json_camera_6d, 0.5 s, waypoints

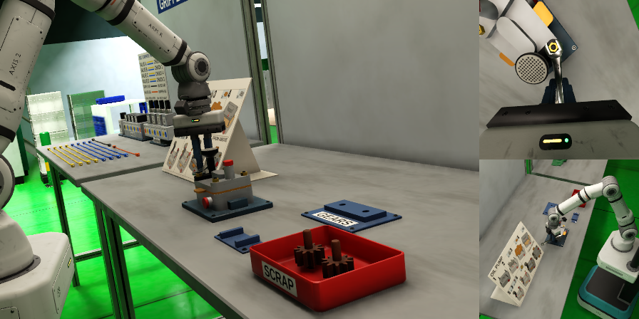R -80 11 1285, 13 98 17, -97 9 22, 13. Camera 301, -13 -98 -17
{"arm": {"position": [-0.080, 0.011, 1.285], "rotation": [-0.203, 0.199, -0.959, -0.970, 0.091, 0.224], "gripper": 0.013}}

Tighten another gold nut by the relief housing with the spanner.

{"arm": {"position": [-0.092, 0.000, 1.295], "rotation": [-0.161, 0.196, -0.967, -0.977, 0.106, 0.184], "gripper": 0.000}}
